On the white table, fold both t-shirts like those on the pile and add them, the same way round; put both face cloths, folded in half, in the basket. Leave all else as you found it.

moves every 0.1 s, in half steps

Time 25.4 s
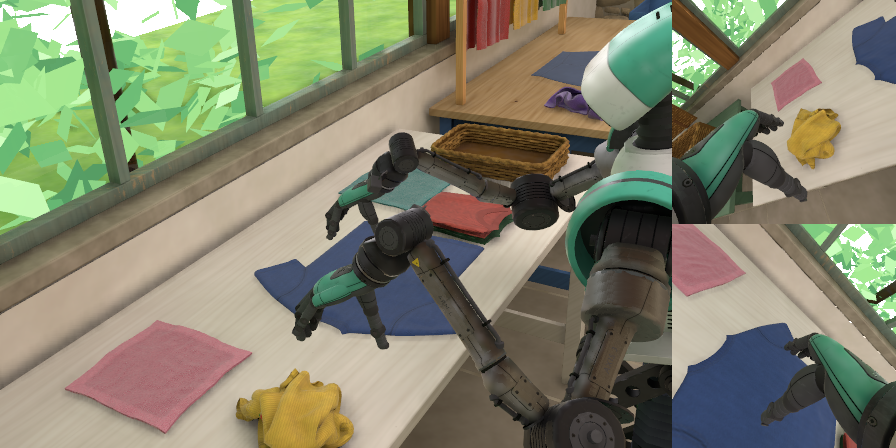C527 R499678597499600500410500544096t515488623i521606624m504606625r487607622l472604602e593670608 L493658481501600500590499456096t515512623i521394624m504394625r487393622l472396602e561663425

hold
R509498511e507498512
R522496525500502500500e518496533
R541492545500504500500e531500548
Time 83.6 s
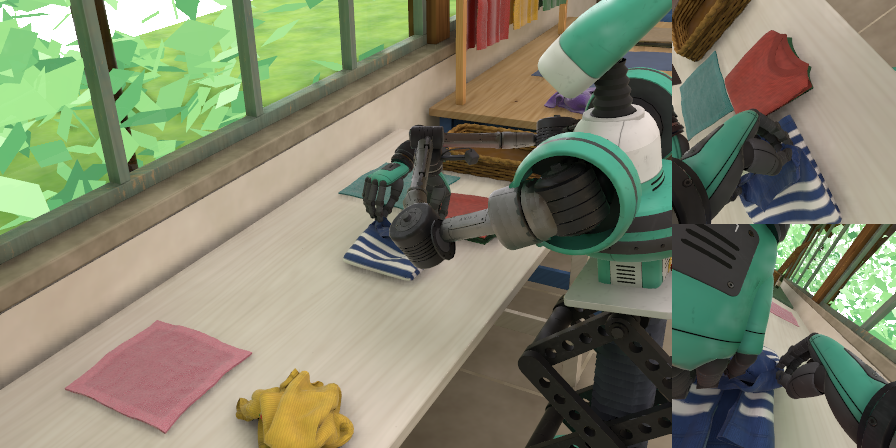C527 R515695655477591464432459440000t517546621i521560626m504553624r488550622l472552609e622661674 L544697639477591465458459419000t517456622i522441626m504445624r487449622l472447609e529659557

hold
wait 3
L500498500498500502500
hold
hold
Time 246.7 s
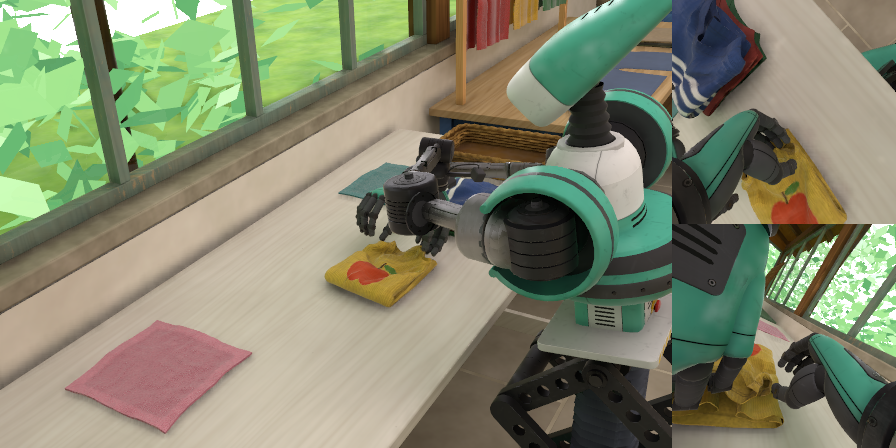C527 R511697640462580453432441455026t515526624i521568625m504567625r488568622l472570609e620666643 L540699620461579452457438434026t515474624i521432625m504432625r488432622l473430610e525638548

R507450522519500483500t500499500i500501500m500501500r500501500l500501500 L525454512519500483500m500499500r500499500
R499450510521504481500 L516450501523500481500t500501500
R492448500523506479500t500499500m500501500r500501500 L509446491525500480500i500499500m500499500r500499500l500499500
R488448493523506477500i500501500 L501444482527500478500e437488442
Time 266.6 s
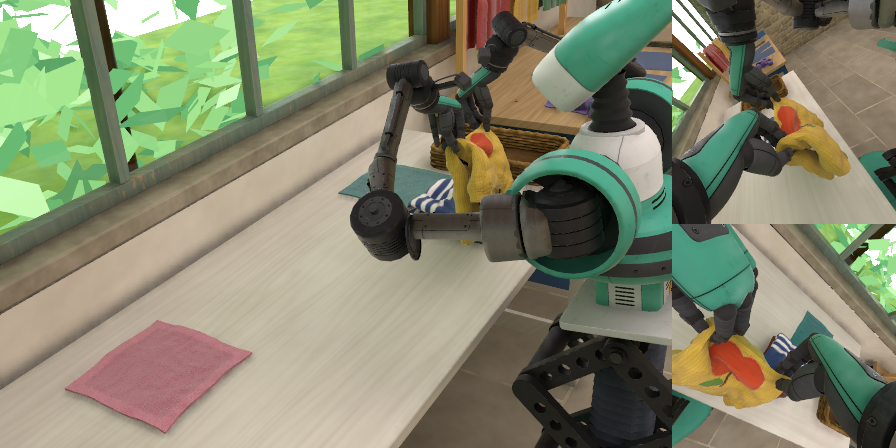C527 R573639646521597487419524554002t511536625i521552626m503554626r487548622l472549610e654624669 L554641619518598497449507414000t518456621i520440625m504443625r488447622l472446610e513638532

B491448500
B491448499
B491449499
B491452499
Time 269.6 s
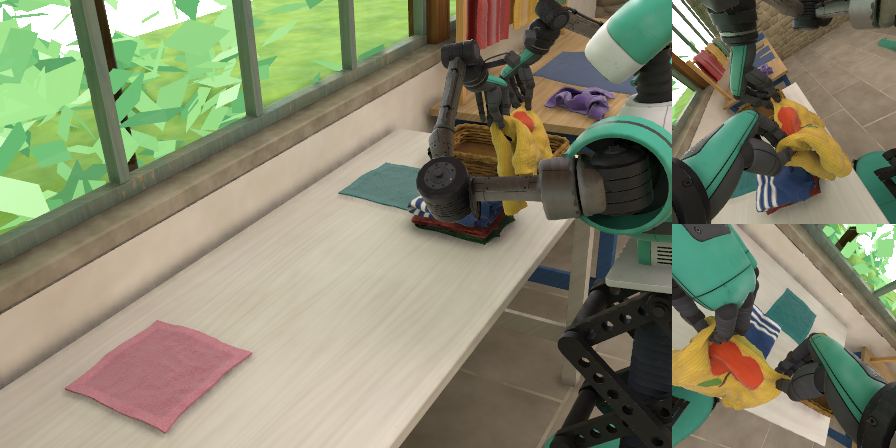C527 R601640676520597487420524554002t511536625i521552626m503554626r487548622l472549610e682624698 L582642650519598497448507415000t518456621i520440625m504443625r488447622l472446610e542639562

R479528511502506502500 L473530512500506502500
R475536512502506502500 L469536516502506502500
R473542512 L467540516502506502500
R473540512502504502500 L469540516502504504500
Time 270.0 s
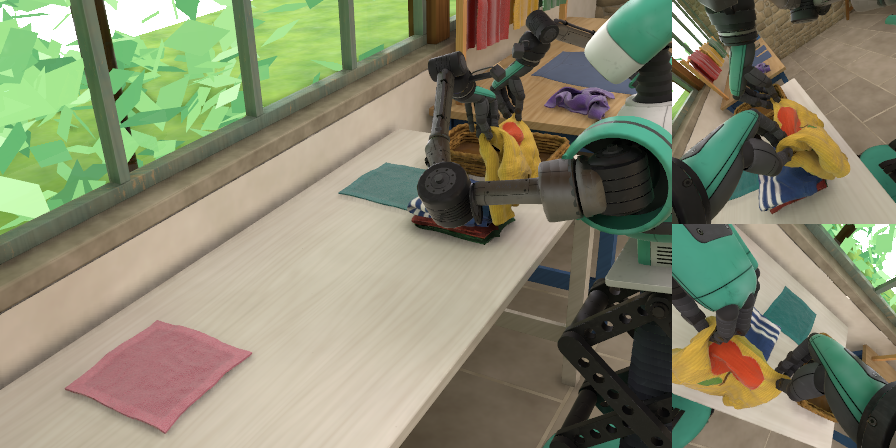C527 R595648679519597487421523557002t511536625i521552626m503554626r487548622l472549610e680626699 L576649653517598497445507417000t518456621i520440625m504443625r488447622l472446610e542642563

R473540514 L469540516
R473540516502504504500 L469538516502502502500
R471538518502502504500 L467536518502502502500
R467534520504500504500 L467532520504500504500
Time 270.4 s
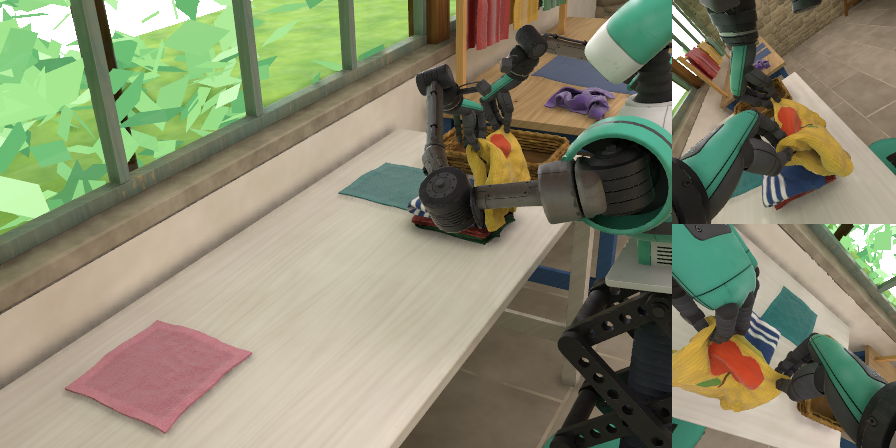C527 R589656682517598488422521559002t511536625i521552626m503554626r487548622l472549610e679629699 L569657657515599498443507418000t518456621i520440625m504443625r488447622l472446610e543644563

R463528522504498504500 L465528522504498506500
R465526522504498506500 L463524522504498506500
R469520518504498506500 L469518518504498504500
R477512515 L479512513504498504500
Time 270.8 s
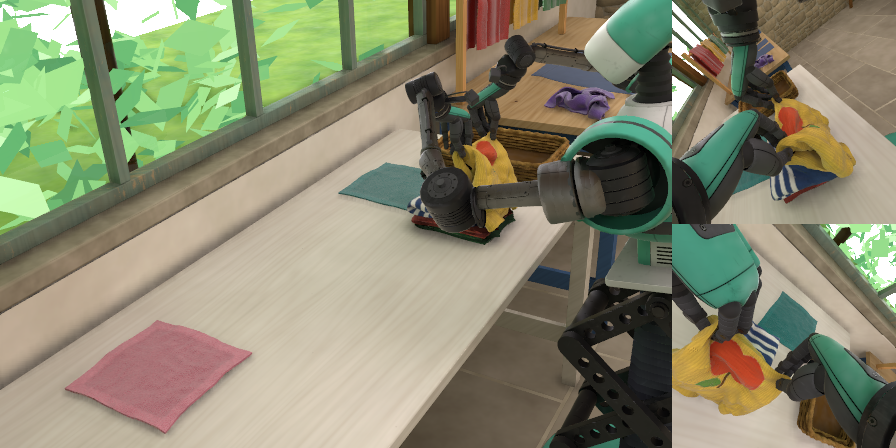C527 R582661686514599491421517558002t511536625i521552626m503554626r487548622l472549610e675631699 L563662661512599500444507417000t518456621i520440625m504443625r488447622l472446610e544645565

R487504509 L490506505502498502500
hold
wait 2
R502500500
hold
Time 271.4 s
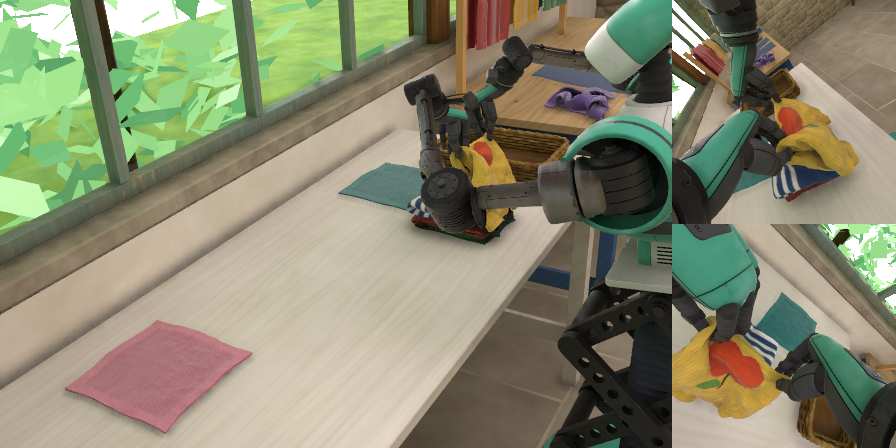C527 R581661687513599491420516558002t511536625i521552626m503554626r487548622l472549610e674631699 L562663662511599501445507417000t518456621i520440625m504443625r488447622l472446610e544645565

hold
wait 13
R492504503502498502500 L492504503500500502500
R483510509 L483510509
R475518516502498502500 L475518516502498504500
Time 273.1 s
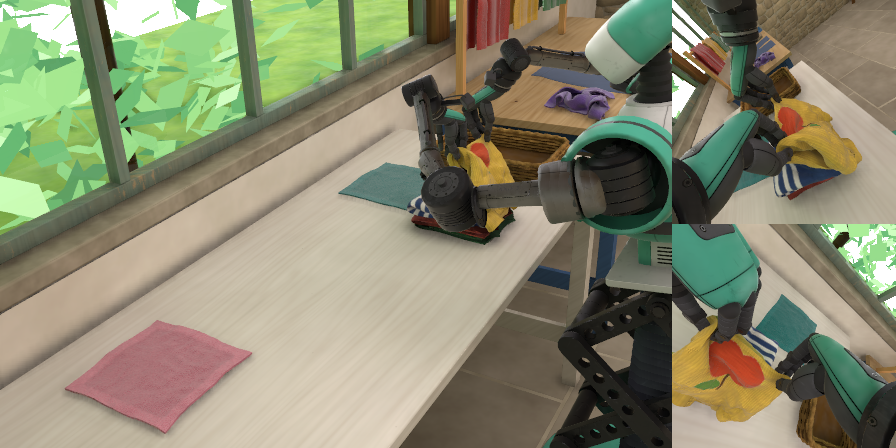C527 R579663688512599492420515558002t511536625i521552626m503554627r487548622l472549610e674632699 L560664663510599501445507417000t518456621i520440625m504443625r488447622l472446610e544645565

R469524522502498504500 L469522520504498504500
R467528522 L467526520504498504500
R467528520504500504500t508533485e488506501 L469528520502498504500
R471530518504500504500 L471530518502498504500
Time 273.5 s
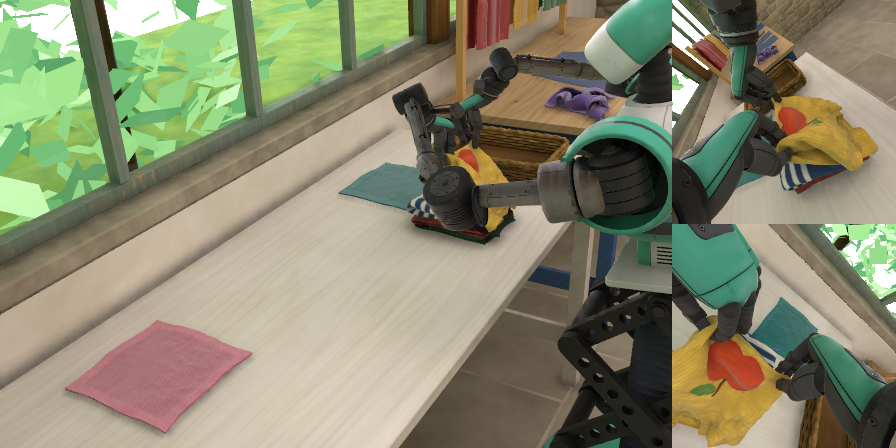C527 R572668693510599494419512557002t511536625i521552626m503554627r487548622l472549610e670634699 L553670667508600503446506416000t518456621i520440625m504443625r488447622l472446610e546646568

R471530518504498504500 L471530518504498504500
R473534518502498504500 L473532516504498504500e506500506
R475536516502498504500 L475534514502498504500
R477538517504498504500 L475536514502498504500
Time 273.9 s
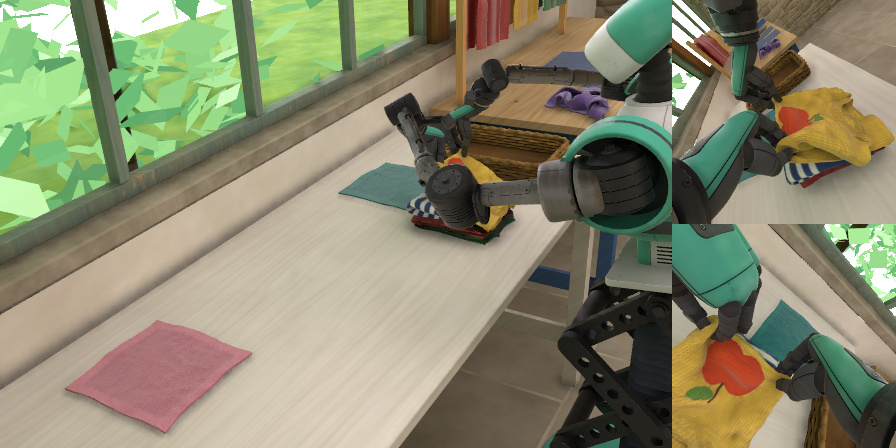C527 R566675697508600495418509556002t511536625i521552626m503554627r487548622l472549610e667636699 L547677670505600505446507416000t518456621i520440625m504443625r488447622l472446610e547646570

R477542515504498504500 L477540513502498502500
R479540515 L479540513502498502500
R479542513 L479540513502498502500
R483542513 L483542511
